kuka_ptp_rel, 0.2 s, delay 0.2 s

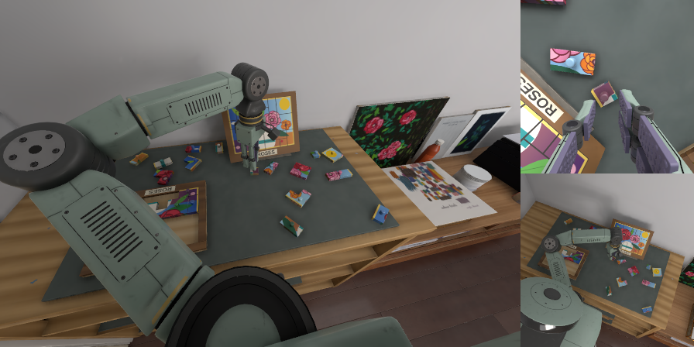R joints -49 110 79 110 67 93 64, 659 -79 70, 0 0 -100, -78 62 1, 28. Torso joints 606. Base. Camera 234 -17 465, 67 -14 -73, -20 -98 0

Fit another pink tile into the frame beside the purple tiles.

; hold
